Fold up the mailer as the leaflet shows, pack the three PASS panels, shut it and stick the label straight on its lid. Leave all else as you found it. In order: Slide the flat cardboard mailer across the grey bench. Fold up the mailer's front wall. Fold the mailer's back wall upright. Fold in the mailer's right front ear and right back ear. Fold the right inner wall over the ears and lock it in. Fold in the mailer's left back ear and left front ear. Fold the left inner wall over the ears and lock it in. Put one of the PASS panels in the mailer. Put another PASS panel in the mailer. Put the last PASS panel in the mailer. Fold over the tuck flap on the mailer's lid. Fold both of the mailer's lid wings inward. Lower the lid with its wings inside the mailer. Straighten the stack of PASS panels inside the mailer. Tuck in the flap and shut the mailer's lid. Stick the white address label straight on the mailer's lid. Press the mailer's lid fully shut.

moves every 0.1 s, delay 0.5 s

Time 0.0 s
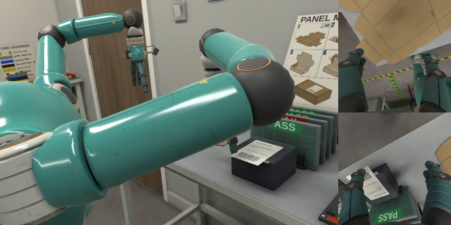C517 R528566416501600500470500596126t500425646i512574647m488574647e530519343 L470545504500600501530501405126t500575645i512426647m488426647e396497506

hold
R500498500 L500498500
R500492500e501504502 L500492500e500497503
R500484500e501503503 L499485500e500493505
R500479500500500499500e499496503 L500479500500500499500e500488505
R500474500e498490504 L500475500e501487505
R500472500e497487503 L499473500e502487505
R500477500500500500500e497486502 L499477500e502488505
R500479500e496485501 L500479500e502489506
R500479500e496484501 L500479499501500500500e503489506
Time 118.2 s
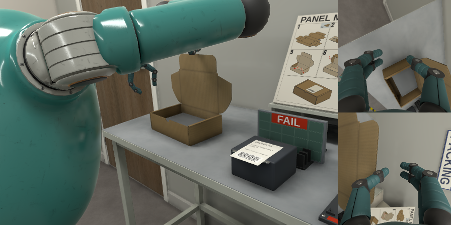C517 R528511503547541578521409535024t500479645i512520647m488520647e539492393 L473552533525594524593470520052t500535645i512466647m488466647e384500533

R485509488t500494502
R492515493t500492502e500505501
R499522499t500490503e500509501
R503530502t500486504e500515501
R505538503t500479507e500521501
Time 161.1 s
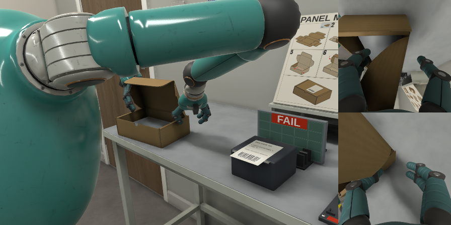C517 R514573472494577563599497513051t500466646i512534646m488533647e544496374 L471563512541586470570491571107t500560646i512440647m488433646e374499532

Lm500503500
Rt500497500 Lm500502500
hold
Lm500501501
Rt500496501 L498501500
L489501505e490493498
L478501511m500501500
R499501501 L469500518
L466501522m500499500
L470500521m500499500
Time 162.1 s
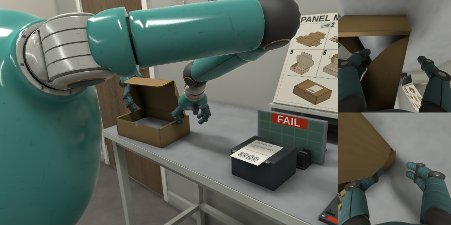C517 R514573472494577563599497513051t500465645i512534646m488533647e544496374 L471563512541586470570492571104t500561646i512440647m488440646e374498532

L477501515t500496500i500504500m500504500
Rt500498500 L485502505501501500500t500488500i500511500m500512500
L491504496501503501500i500511500m500512500
L495505491501504502500t500492500i500511500m500512500
L495506490501504502500t500496500i500512500m500512500
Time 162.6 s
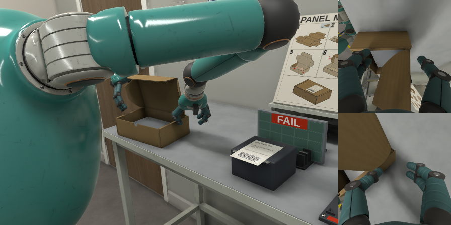C517 R514573473494577563599497513052t500464646i512534646m488533647e544496374 L457564520541586470570491571103t500561646i512440647m488440647e361493528

L495505490501504501500t500496500i500512500m500512500
Rt500499500 L494505490501504501500t500494500i500511500m500510500
L494505490501504501500t500492500i500505500m500505500
L495504492501504502500t500492500i500504500m500503500
L497503495t500495500i500501500m500501500
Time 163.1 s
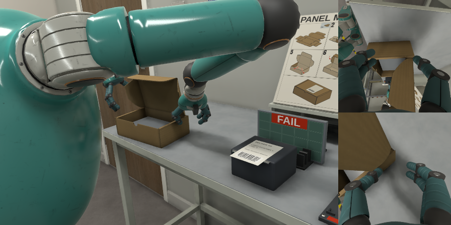C517 R514573473494577563599497513052t500464646i512534646m488533647e544496374 L451565520538587470573491568081t500550646i512451647m488452647e358492527

Lt500495499i500507499m500507499
Lt500497500i500501500m500501500
L500500500t500493499i500505499m500505499
Rt500500501 Lt500498500i500498500m500498500
hold
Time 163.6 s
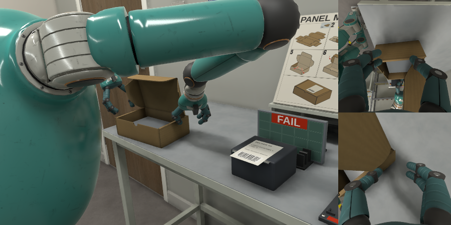C517 R514573473494577563599497513052t500464645i512534646m488533647e544496374 L448568515534589469578492562060t500541646i512464647m488464647e358492527

hold
hold
Rt500499500
Rt500499499
L501500500
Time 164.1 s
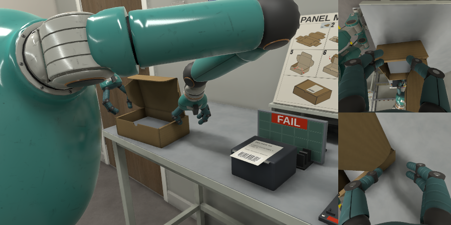C517 R514573473494577563599497513052t500464646i512534646m488533647e544496374 L448568514533589469578492562049t500534645i512468646m488468646e358492527

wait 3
L504501496
L509501492
L512502491
L511503491
Rt500500501 L507511494
L503517497
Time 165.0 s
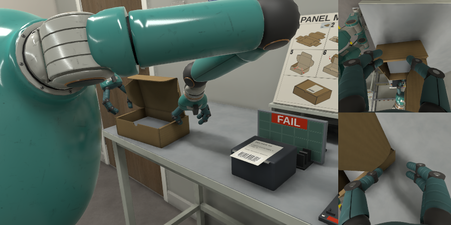C517 R514573473494577563599497513052t500465645i512534646m488533647e544496374 L448568514533589469578492562052t500535645i512466646m488466646e358492527

L499518499
Rt500499500 L499518499t500502501m500501502
L499517499500501502500
Lt500502502m500501503
hold
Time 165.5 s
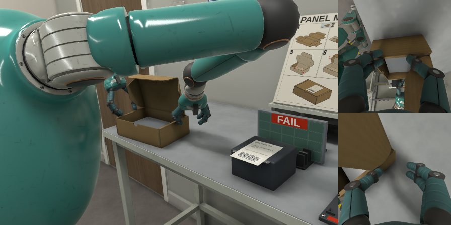C517 R514573473494577563599497513051t500465645i512534646m488533647e544496374 L453569511534589470578491562051t500534645i512466646m488465645e362495529

Lm500501503
Rt500498500 Lt500503502m500501504
L500518499
R504499500 Lt500503502
R516497491
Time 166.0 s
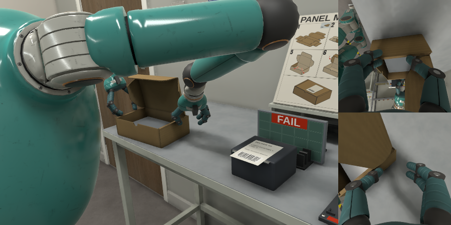C517 R513574472494577563599497513051t500465646i512534646m488533647e544497374 L453569511535588470578490562051t500534645i512466646m488466645e362495529

R527495483499499498500t500500499
R520489489497492490500t500501500e498473493
R505483502494484482500 Lm500500503
R495479510493480478500 Lt500504501
R493480512493479477500
R493480512493480477500
R493479512493480477500 Lt500504502m500499504
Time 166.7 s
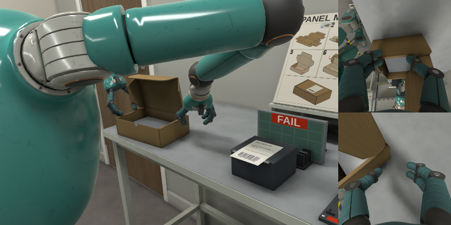C517 R521572467495578562599494515053t500464645i512534646m488533647e544490369 L453569511535588469578491562051t500534645i512466646m488466646e362495529

R493479512493480478500e484470525
R493480512493480478500
R493480512493480477500 Lm500498503
R494481511493481479500
R497489507495488487500
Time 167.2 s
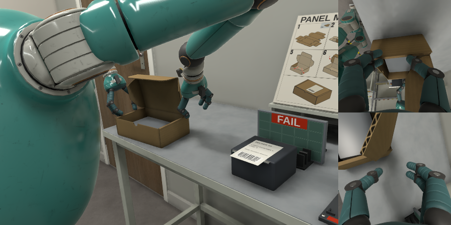C517 R518562471506584554580463547052t500465645i512534646m488533647e540478379 L453569511535588469578491562051t500535645i512466646m488467646e362495529

hold
Lt500505500m500497502
R502501502
hold
hold
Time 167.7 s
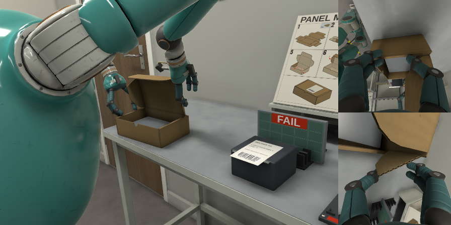C517 R513550477524584549533446577052t500465645i512534646m488533647e530463392 L453569511535588469578491562051t500534646i512466646m488467647e362495529

hold
Lm500496503
hold
R503502503
hold
Lm500495503
Lt500505502
hold
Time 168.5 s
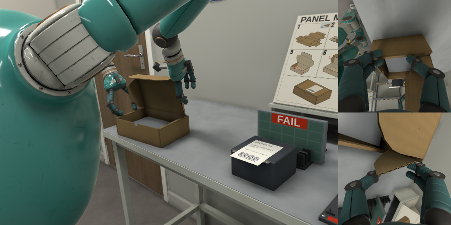C517 R513549477525584549532446578052t500465645i512534646m488533647e530463393 L453569511534588469578491562051t500535645i512466646m488467646e362496529

R500501503
R496500511499502501500 Lm500495503
R490500520498504502500e489498521 Lt500506501
R486502520500504501500e486499525
R484505514502504498500
R484511498508503492500 Lm500495503
R483513488514501488500 Lt500506501
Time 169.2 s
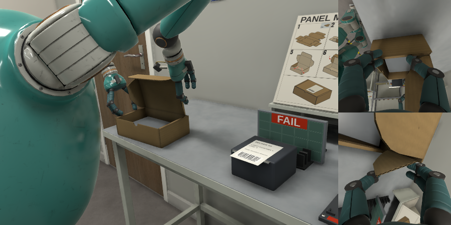C517 R513550477525584549532446578052t500465645i512534646m488533647e530463393 L453569511535588469578491562051t500534646i512466646m488466646e362495529

R488509490511500492500 Lm500494503
R496503497505500497500 Lt500507501
Rt500498500
hold
R499503500500500499500 Lt500507502
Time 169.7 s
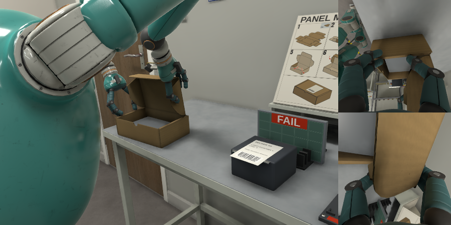C517 R505552482533578552533438571051t500466645i512534646m488533647e524465405 L453569511535588469578491562051t500535645i512466646m488467646e362495529

R493510492506500493500 Lm500493503
R487516485512500489500t500494500i500504500m500505500
R487515487507497497500t500493500i500504500e500516510
R491510492497495508500i500503500m500504500
R494507494491494513500t500496500i500501500
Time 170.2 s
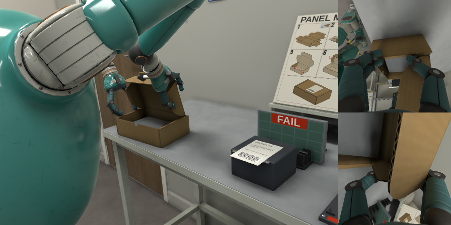C517 R503553480538572558530431566052t500465645i512534647m488533647e524466406 L453569511535588469578491562051t500535645i512466646m488467646e362495529

R495507494490493513500 Lt500508501m500493503
R497505497494495508500t500503500i500496500m500497500
Rt500512499i500489500m500491499
Rt500520497i500483499m500485498
Rt500520496i500482498m500484497
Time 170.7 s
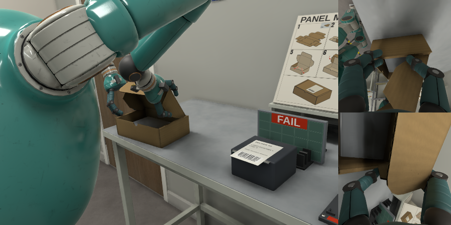C517 R497558474536568564526427563063t500459645i512542647m488538647e526470406 L453569511535588469578491562051t500534646i512466646m488466646e362495529

Rt500513498i500487499m500490499 Lm500492503
R499502501497499501500t500508498i500492499m500494499 Lt500502501i500501500m500497502
R496502497488498504500t500503500i500497500m500498500 Lt500496500i500504500m500502501
R493503493479496508500t500499500i500500501m500499500e482469503 Lt500491499i500506500m500506500
R490502492475497510500t500498500i500501500m500501500e483475505 Lt500488498i500508499m500508499
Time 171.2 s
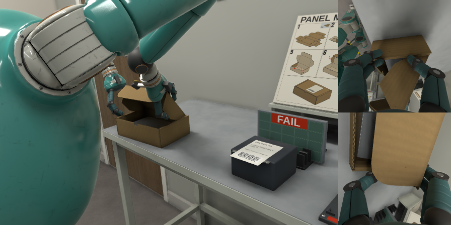C517 R496559472526575561529434569058t500463645i512541646m488535646e528469402 L453569511535589469578491562054t500537646i512466646m488467646e362495529

R490499495475499510500t500497500i500502500m500502500e493493505 Lt500489499i500505499m500508500
R490497498475501511500t500499500i500500501m500500499e500509508 Lt500493500i500500499m500505501
R489496503477505511500t500494500i500504500m500506500e499515515 Lt500497500i500497500m500502501
R486495508480509510500t500490500i500509500m500512500 Li500496501m500502502e506503502
R484495511484512508500i500510500m500513500 Lt500499501i500496501m500501502
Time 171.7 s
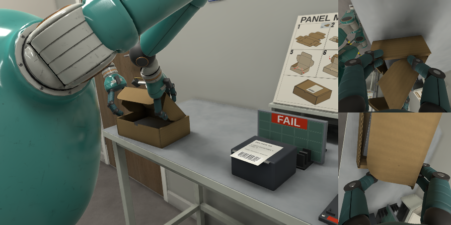C517 R494559470519587546532450581061t500462646i512543646m488537647e524461402 L453569511535589469578491562051t500536645i512470646m488466645e362496529

R482496515488514507500t500496500i500507500m500509500 Lt500499501
R481499519493518505500t500501500i500499500m500501500 Lt500501500i500498500
R481499522498520502500t500506501i500494500m500497500 Lt500503500i500497500m500493505
R486500517500515501500t500511501i500498500m500498500
Rt500516501i500498500m500496500 Lm500484508
